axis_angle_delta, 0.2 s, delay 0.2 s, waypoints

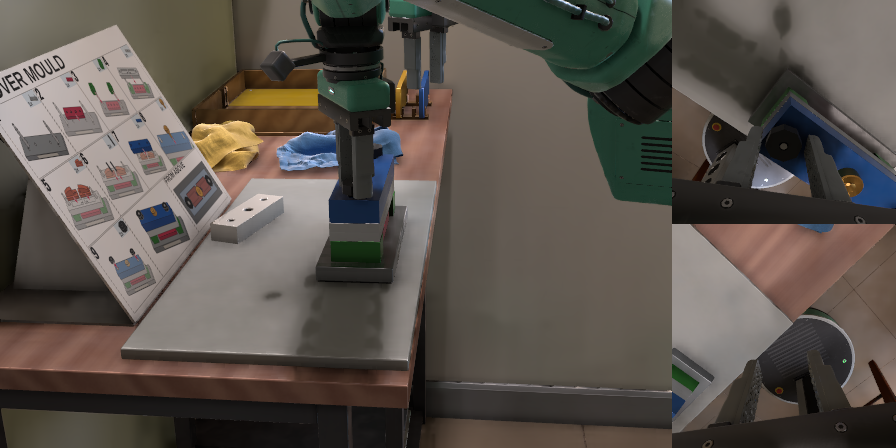R 431 -108 1022, -1 0 -100, -32 -95 0, 43. L 384 254 976, -1 1 -100, 69 -72 -1, 40. Base. Camera -40 1187 1298, 41 -85 -34, -91 -42 -3

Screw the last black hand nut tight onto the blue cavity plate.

right position: 0.0 0.0 0.0; rotation: -0.68 0.74 -0.01 0.7
left position: 0.0 0.1 0.0; rotation: 0.00 0.00 1.00 48.2
base: 0.0 0.0 0.0
